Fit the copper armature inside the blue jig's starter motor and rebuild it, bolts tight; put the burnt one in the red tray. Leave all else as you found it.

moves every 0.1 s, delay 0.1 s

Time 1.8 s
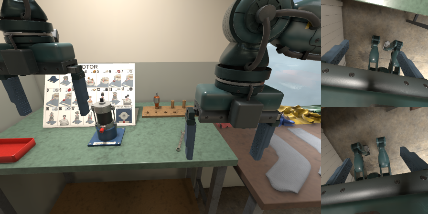C525 R529547302500600500600500500110e601506284 L447533316500600500600500500110e396492264 E501525

hold
R500498500 L500499500
R500495500e500495500 L500495500e500494500
R500489500e500488500 L500489500e500488500
R500484500e500483500 L500483500e500483500
R500480500e500481500 L500480500e500481500
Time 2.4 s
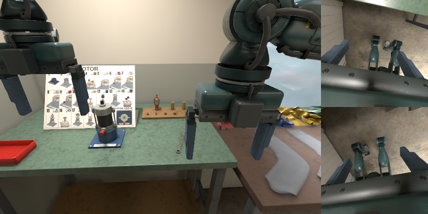C525 R529546302500600500600500500110e601506284 L447532316500600500600500500110e396493264 E501525

R500475500e499479500 L500475500e501479500
R500475500e499478500 L500475500e501479500
R500477500e500479500 L500477500e501479500
R500481500e500480500 L500481500e500480500
R500481500e500480500 L500481500e500480500
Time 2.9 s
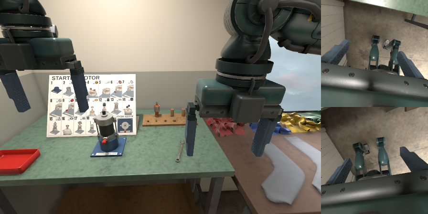C525 R529545302500600501600500500110e600506284 L447531316500600500600500500110e396493264 E501525

R500480500e500480500 L500480500e500480500
R500480500e500480500 L500480500e500480500
R500480500e500480500 L500480500e500480500
R500481500e500480500 L500481500e500480500
R500480500e500480500 L500480500e500480500
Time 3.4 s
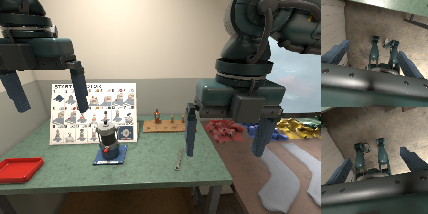C525 R529545302500600500600500500110e600506284 L447531316500600500600500500110e396493264 E501525

R500481500e500480500 L500481500e500480500
R500481500e500480500 L500481500e500480500
R500481500e500480500 L500481500e500480500
R500479500e500480500 L500479500e500480500
R500481500e500481500 L500480500e500481501
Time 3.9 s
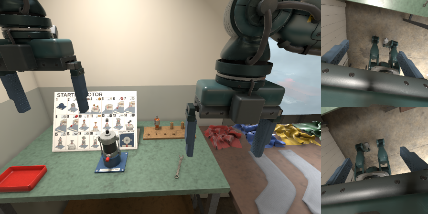C525 R529545302500600500600500500110e600506284 L447531316500600500600500500110e396493264 E501525

R500480500e500480500 L500480500e500481501
R500481500e500480500 L500481500e500480500
R500481500e500480500 L500481500e500480500
R500484500e501482501 L500484500e499481500
R500488500e501484501 L500488500e498483500
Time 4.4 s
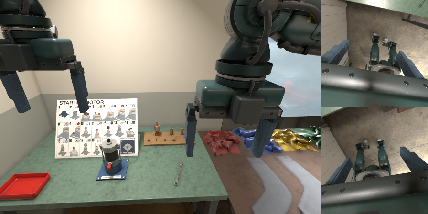C525 R529546302500600500600500500110e601505284 L447531316500600500600500500110e396492264 E501525

R500493500 L500494500e499490500
hold
R500500500
hold
hold
R478510497492505513500 L522503519505497485500
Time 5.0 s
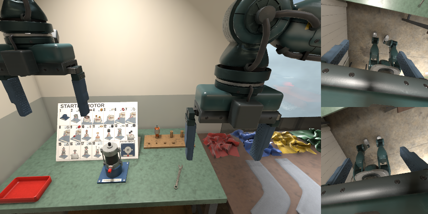C525 R529547302500600500600500500110e601506284 L447533316500600500600500500110e396493264 E501525

R456520495484510527500 L542507538510494470500
R449520496480514531500e507533513 L546506547511491464500e488522512
R451514497479516531500e508533510 L542501547511489463500e487523510
R453507499479517530500e508534509 L536494545511487463500e486525509
R457502503479519528500e507534507 L529489545511486463500e486526508
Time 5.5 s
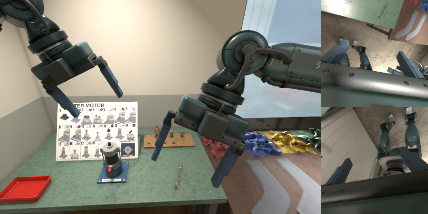C525 R509554299458588478590537477110e603518289 L465535334545588517588453508110e392501269 E501525

R461498510478521527500e507533505 L520485545510484464500e487526506
R465493514477522526500 L511482545509483465500e488526505
R471490519477523524500 L501479543508481465500e489524503
R476488525476524522500 L491479542507480465500
R481488530476524521500 L481480540505479466500
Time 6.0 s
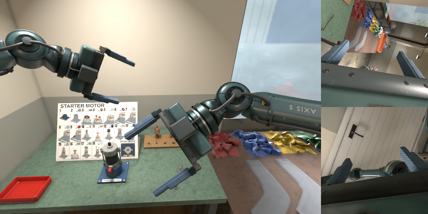C525 R489552305415546475548552429110e606535292 L474527358578540549537408515110e386514273 E501525

R486489535475524520500 L472482539504478467500
R491490539474524519500 L464484536503477467500
R496492542474524517500 L458488532502477468500
R501495544474525516500 L450492528501476469500
R505498546474525516500 L445497524500476469500
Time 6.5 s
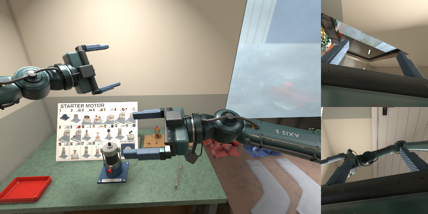C525 R482546327401504510490511401110e606550292 L456518380555487582466406508110e381528274 E501525

R509502546473524516500 L442504519498476469500
R512504546473524516500 L440509514498476468500
R515508545472524515500 L439515509497476468500
R517512543472523514500 L440521505496476469500
R519515541472523514500 L443526500496477469500
